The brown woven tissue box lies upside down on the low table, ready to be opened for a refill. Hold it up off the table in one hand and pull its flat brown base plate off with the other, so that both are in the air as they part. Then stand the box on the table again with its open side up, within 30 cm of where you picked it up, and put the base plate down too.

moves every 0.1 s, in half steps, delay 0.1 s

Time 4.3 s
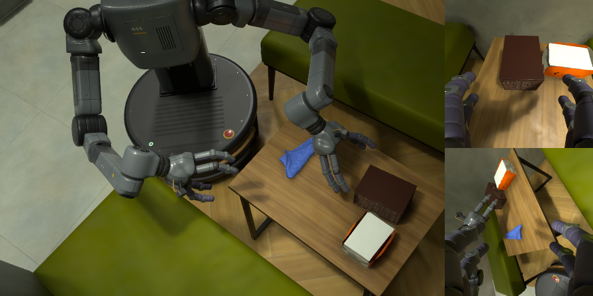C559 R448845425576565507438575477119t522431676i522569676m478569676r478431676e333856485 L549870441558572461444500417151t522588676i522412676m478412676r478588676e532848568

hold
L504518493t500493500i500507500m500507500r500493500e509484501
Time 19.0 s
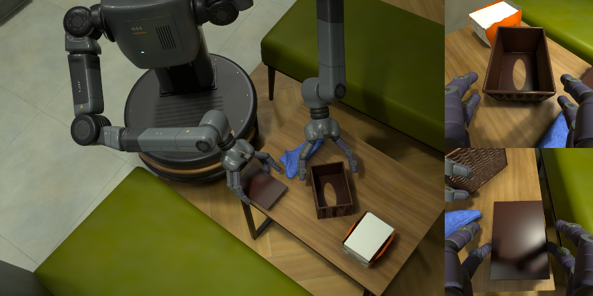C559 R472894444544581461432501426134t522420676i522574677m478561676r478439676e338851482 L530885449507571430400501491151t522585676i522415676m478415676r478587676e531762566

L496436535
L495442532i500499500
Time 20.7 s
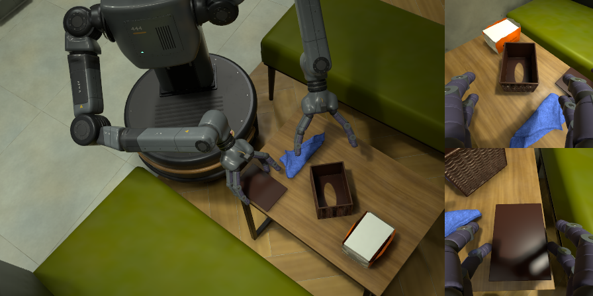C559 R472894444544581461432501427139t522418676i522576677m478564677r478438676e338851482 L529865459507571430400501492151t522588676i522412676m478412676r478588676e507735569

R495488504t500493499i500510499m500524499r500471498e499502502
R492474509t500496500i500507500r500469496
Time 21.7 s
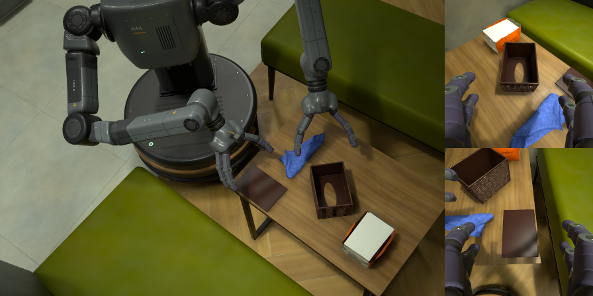C559 R466871449544580460432500426151t522412676i522588676m478587676r478413676e334844479 L529865459507571430400501492151t522588676i522412676m478412676r478588676e507735569

R498482503
R500494500
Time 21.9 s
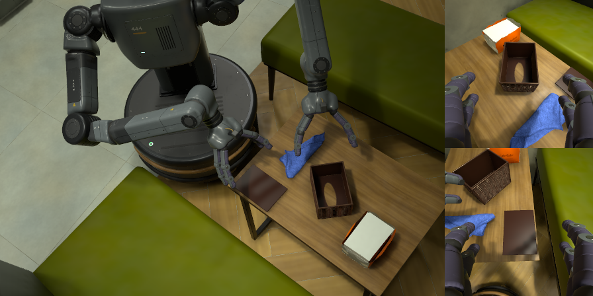C559 R466868449544580460432500426151t522412676i522588676m478587676r478413676e334844478 L529865459507571430400501492151t522588676i522412676m478412676r478588676e507735569

R500500500
hold
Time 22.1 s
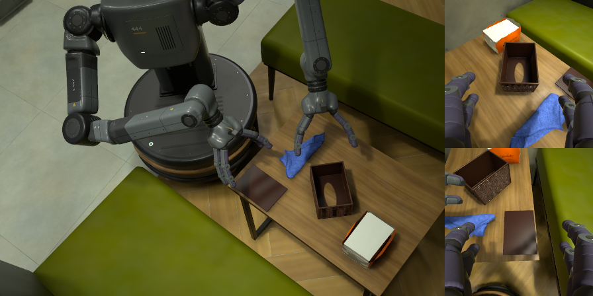C559 R466868450544581460432500426151t522412676i522588676m478587676r478413676e334844478 L529865459507571430400501492151t522588676i522412676m478412676r478588676e507735569

hold
hold
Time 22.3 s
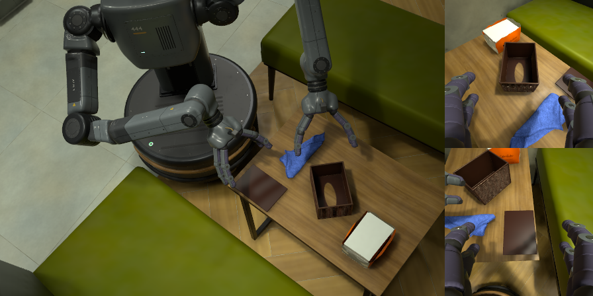C559 R466868450544581460432500426151t522412676i522588676m478587676r478413676e334844478 L529865459507571430400501492151t522588676i522412676m478412676r478588676e507735569

hold
hold
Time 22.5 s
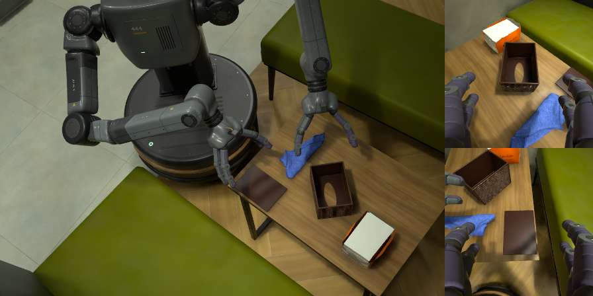C559 R466868450544581460432500426151t522412676i522588676m478587676r478413676e334844478 L529865459507571430400501492151t522588676i522412676m478412676r478588676e507735569

hold
hold
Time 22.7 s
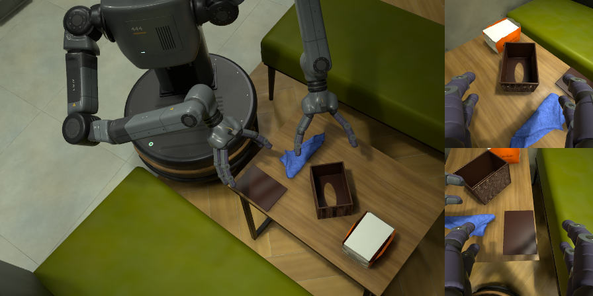C559 R466868450544581460432500426151t522412676i522588676m478587676r478413676e334844478 L529865459507571430400501492151t522588676i522412676m478412676r478588676e507735569

done
